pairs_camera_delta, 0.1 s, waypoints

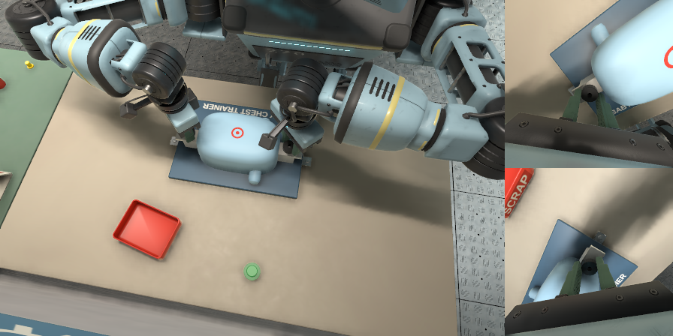R -152 -84 757, 2 39 92, -56 -76 33, 28. L 88 -54 741, 2 38 93, -55 -77 33, 28. Base. Camera 741, -2 -38 -92

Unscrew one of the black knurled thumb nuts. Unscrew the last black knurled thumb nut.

R: position x=+0 y=+0 z=+0 rotation rx=+0.2 ry=+2.8 rz=+8.2 grip=+4 | L: position x=+0 y=+0 z=+0 rotation rx=-0.2 ry=+3.2 rz=+8.0 grip=+3 | base forward=-1 left=+0 turn_left=+0.0
